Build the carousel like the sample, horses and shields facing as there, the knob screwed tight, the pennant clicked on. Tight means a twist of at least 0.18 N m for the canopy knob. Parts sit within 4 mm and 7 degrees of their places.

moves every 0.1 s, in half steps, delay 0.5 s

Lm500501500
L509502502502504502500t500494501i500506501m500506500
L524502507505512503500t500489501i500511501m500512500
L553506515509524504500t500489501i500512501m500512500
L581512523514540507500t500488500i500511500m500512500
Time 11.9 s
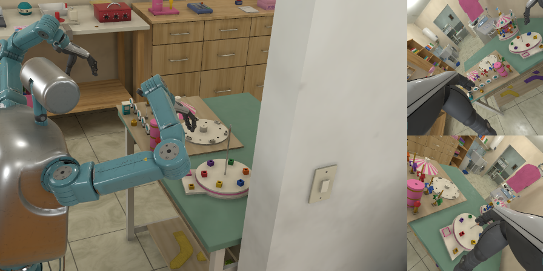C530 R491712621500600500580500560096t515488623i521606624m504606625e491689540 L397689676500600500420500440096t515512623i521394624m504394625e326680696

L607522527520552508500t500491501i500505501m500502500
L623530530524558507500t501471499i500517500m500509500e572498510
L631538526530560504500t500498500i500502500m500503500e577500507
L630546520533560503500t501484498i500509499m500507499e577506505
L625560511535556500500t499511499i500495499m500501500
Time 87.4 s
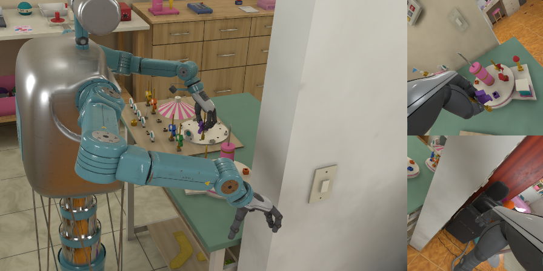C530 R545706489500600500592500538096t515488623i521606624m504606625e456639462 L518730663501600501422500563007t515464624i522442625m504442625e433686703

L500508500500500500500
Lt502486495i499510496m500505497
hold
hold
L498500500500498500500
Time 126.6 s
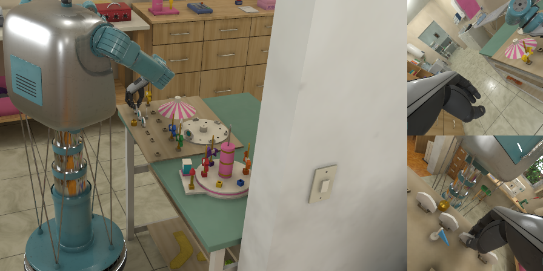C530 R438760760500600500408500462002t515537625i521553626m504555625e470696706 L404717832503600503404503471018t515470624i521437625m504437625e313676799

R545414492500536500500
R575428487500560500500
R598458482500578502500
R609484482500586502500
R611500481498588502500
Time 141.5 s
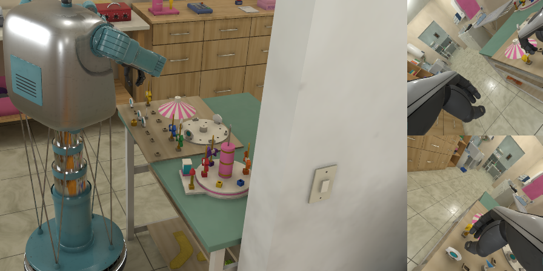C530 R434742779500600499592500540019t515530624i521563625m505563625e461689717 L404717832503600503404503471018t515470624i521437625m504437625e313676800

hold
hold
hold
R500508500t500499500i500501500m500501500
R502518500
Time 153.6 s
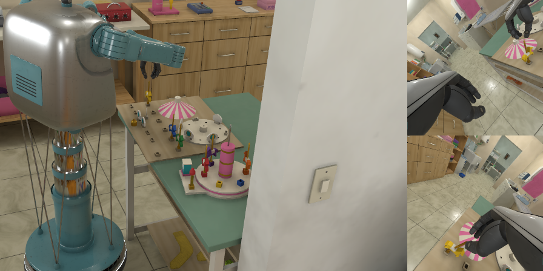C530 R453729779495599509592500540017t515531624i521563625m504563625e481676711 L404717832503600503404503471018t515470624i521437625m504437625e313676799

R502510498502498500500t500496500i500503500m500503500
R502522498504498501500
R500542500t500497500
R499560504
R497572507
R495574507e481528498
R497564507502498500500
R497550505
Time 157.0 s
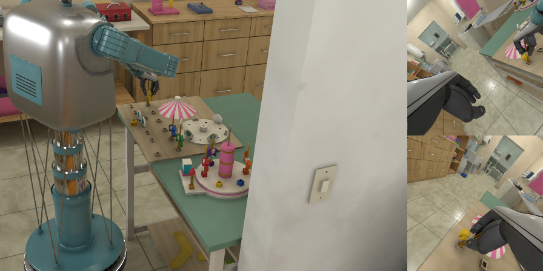C530 R452749781495599512591500542007t515535625i521556626m504558625e476686709 L404717832503600503404503471018t515470624i521437625m504437625e313676799

R561390478499474494500e563432451
R575394477500468492500e563434435
R587400476502462489500e563434416
R595406475504458489500e558438401
R597410468504456489500
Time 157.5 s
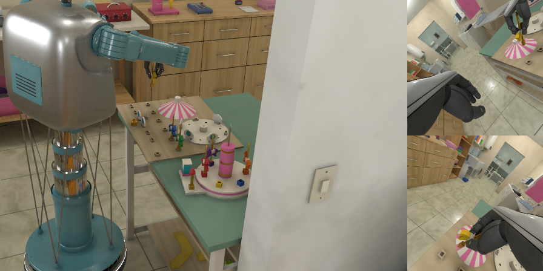C530 R459721777496599511587497550007t514535625i521556626m504558625e489671705 L404717832503600503404503471018t515470624i521437625m504437625e313676799

R598414462504458489500
R595420448504460491500
R591426432505462493500
R585438413503468493500t503516495
R576450399501474496500
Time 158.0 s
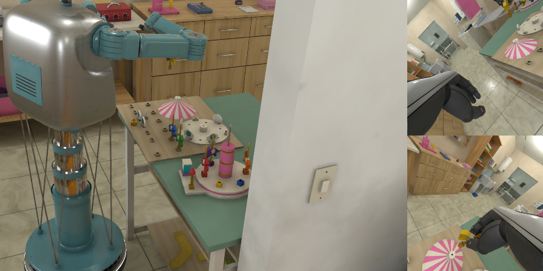C530 R481696770501599513564489576007t514535625i521556626m504558625e504655682 L404717832503600503404503471018t515470624i521437625m504437625e313676799

R563464388499480496500
R551476378498486498500
R541490370496492499500
R533498365494496501500
R527502367494498501500
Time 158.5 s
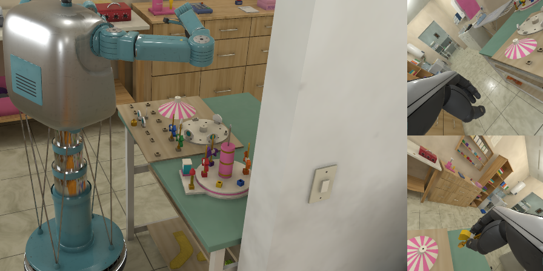C530 R502679754503599517539483590007t514535625i521556626m504558625e508649657 L404717832503600503404503471018t515470624i521437625m504437625e313676799

R523506366492500502500
R523506366492500502500e430508407
R525504365492500502500e424512417
R526506367494500501500e425510431
R525506365492500502500e427508440
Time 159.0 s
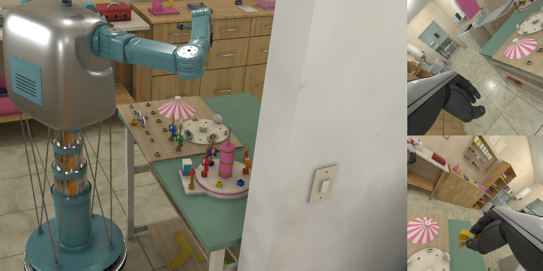C530 R514675718502599515531485594007t514535625i521556626m504558625e496648618 L404717832503600503404503471018t515470624i521437625m504437625e313676799

R525508365492500502500e432512452
R525512365492500502500t504515495i499487495m501496498e435512459
R524520370e442514468
R524530372494500501500e449514475
R522540378492500502500
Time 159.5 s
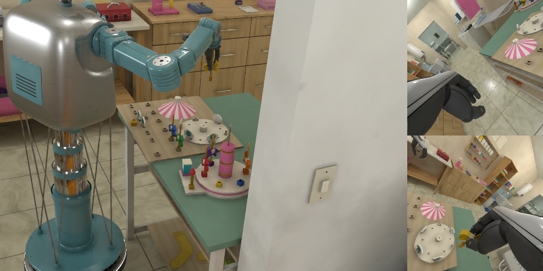C530 R520676686502599511531489595007t514535625i521556626m504558625e480649600 L404717832503600503404503471018t515470624i521437625m504437625e313676799

R521548391
R516556408494500499500
R515558421
R513564431496500501500
R511570440496500501500
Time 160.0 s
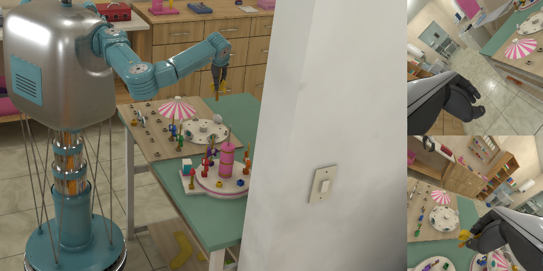C530 R526682649500600505531495595007t515535625i522556626m505558625e462653589 L404717832503600503404504471018t515470624i521437625m504437625e313676799

R511576448
R508580455
R506584464498500500500
R506588470496500501500
R505590476
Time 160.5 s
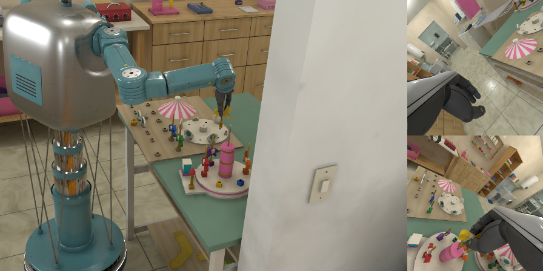C530 R530697630500600503531497595007t515535625i522556626m505558625e457656588 L404717832503600503404503471018t515470624i521437625m504437625e313676799

R504592483e507538511
R502592489
R501590494
R501576496
R502554498
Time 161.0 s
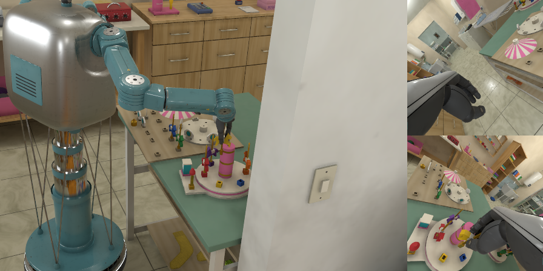C530 R532718620499600501531500595007t515535625i522556626m505558625e458661589 L404717832503600503404503471018t515470624i521437625m504437625e313676799

R500532500
Rt504515495i498486494m500497499
R500502500
hold
hold
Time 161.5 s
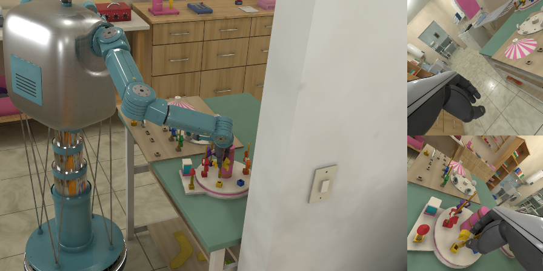C530 R532740617499600501531500595007t515535625i522556626m505558625e461671592 L404717832503600503404503471018t515470624i521437625m504437625e313676799

hold
R500500500500502500500
R500500500500508500500
R500504500500508502500
R500508500
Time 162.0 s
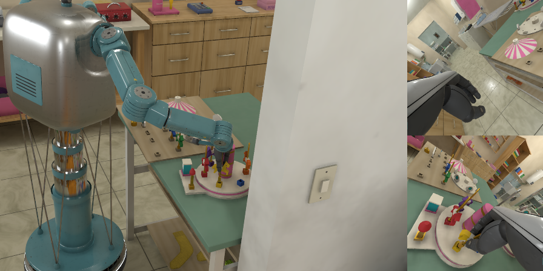C530 R532743617499600500531500595007t515534625i520556626m505557625e461673593 L404717832503600503404503471018t515470624i521437625m504437625e313676799

R502510502500502500500
R502510500
R500510500
R500510500
R500512500
R500512500
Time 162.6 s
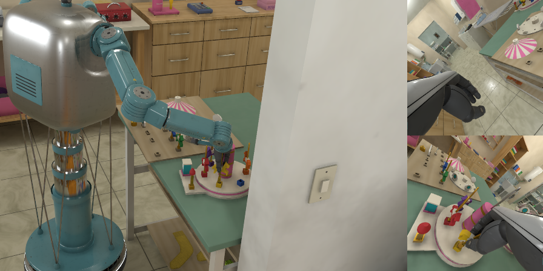C530 R532744618499600501535500594007t515534625i520556626m505557625e461673593 L404717832503600503404503471018t515470624i521437625m504437625e313676799

R500510500
R500510500
R500508500
hold
R500502500
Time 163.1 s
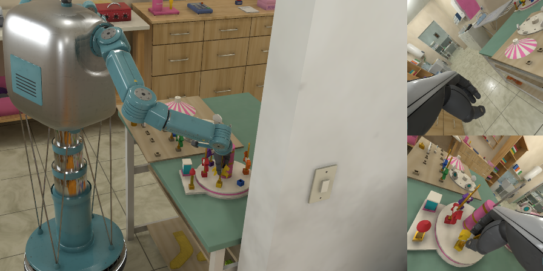C530 R532747618499600500535500594007t515534625i520556626m505557625e461674594 L404717832503600503404503471018t515470624i521437625m504437625e313676799

Rt503515495m500498499
hold
Rt502512496i500490496
Rt501504499i500497499m500499500
Rt500499500i500501500m500501500
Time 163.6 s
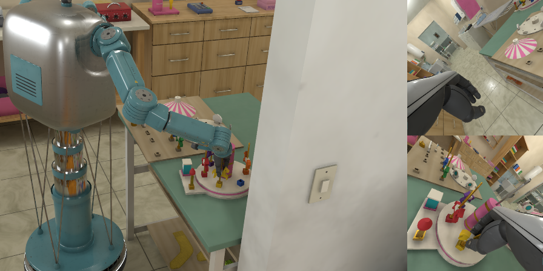C530 R532749618499600500535500594007t515534625i520556626m505557625e462675594 L404717832503600503404503471018t515470624i521437625m504437625e313676799

Ri500501500m500502500
Rt501498500i500502500m500502500
Rt501498500i500502500m500503500
Rt501495500i500507500m500506500
Ri500508499
Ri501506499
Rt500499500
R500498500
R500486500
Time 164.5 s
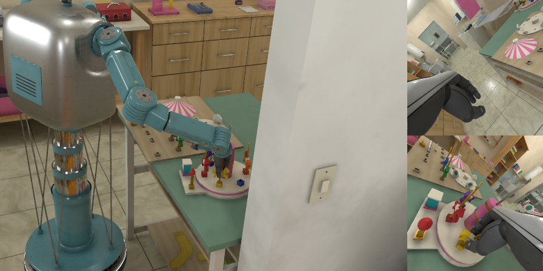C530 R532749618499600500535500594015t515531625i520560626m504561625e462675594 L404717832503600503404503471018t515470624i521437625m504437625e313676799

R500468500
R498438500
R498410500
R495390505500496500500
R487390517500488500500
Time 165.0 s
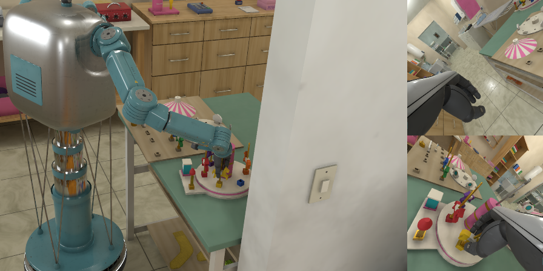C530 R532749618499600500535500594023t515528625i521566625m504565625e462675594 L404717832503600503404503471018t515470624i521437625m504437625e313676799

R462424551500470500500
R439464585500450502500
R423494605500436502500
R419508613500432500500
R417514615502432500500e525506511
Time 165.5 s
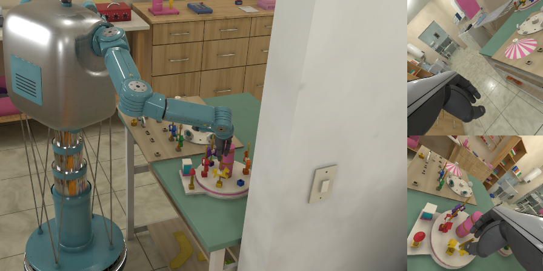C530 R531725619500600500532500595023t515528625i521566625m504565625e458665589 L404717832503600503404503471018t515470624i521437625m504437625e313676799

R417514615502432502500
R417514615500432502500
R417514615500432502500
R417512615502432502500e585486549
R419512613502432500500
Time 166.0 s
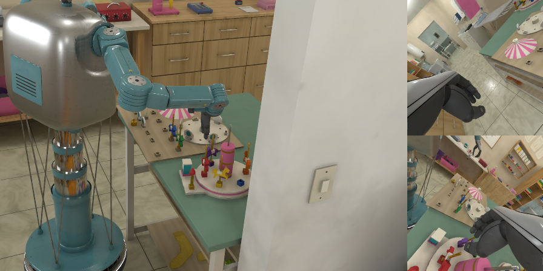C530 R513722644500600499480501598023t515528625i521566625m504565625e459662590 L404717832503600503404503471018t515470624i521437625m504437625e313676799

R421512612502432500500
R419514613500432500500
R417512615502432502500e612460651
R417512615502432502500e596472673
R417512615502432502500
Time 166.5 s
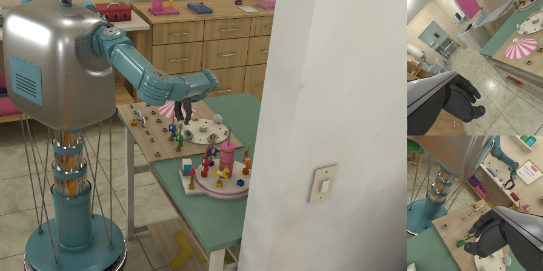C530 R494725671500600499432501574023t515528625i521566625m504565625e474660597 L404717832503600503404503471018t515470624i521437625m504437625e313676799

R417514615502434502500
R420518610502436502500
R427524603502440500500
R439538585502450500500e477524653
R453556564502462500500e467532620
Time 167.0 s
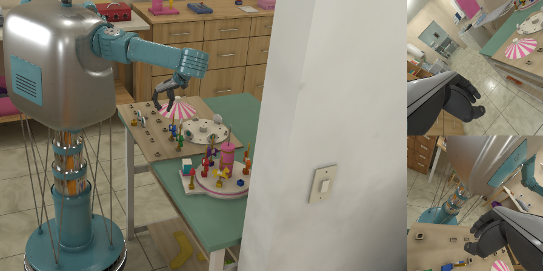C530 R471728703501600499401501516023t515528625i521566625m504565625e505651640 L404717832503600503404503471018t515470624i521437625m504437625e313676800

R470572540502476500500e469544581
R483580524502486500500e475550551
R494568510e483542526
R499546504e490528510
R500522500e496514501
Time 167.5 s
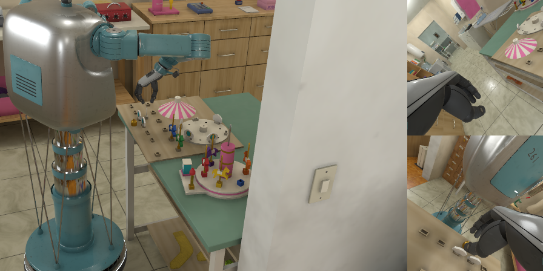C530 R453737727500600500405500468023t515528625i521566625m504565625e504656683 L404717833503600503404503471018t515470624i521437625m504437625e313676799

Re498504500
R500500500500500500500
hold
hold
hold
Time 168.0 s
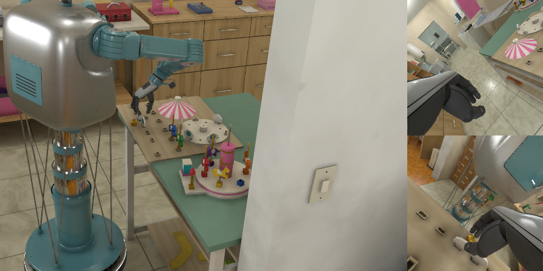C530 R451752730500600500408501462023t515528625i521566625m504565625e499665690 L404717832503600503404503471018t515470624i521437625m504437625e313676799

R502506500t500502499i500499500m500499500
R500516502
R500530502
R500536500500498500500
R500532500
R500522500
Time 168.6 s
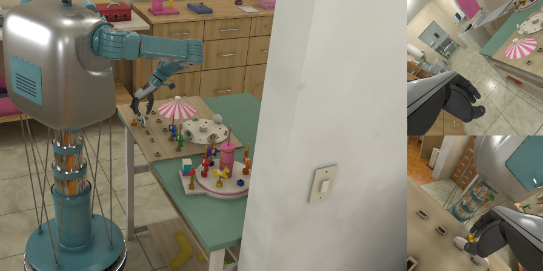C530 R451752730500600500408501462023t515528625i521566625m504565625e499665690 L404717832503600503404503471018t515470624i521437625m504437625e313676799

R500512500
hold
hold
hold
Rt500503500i500497500m500496500
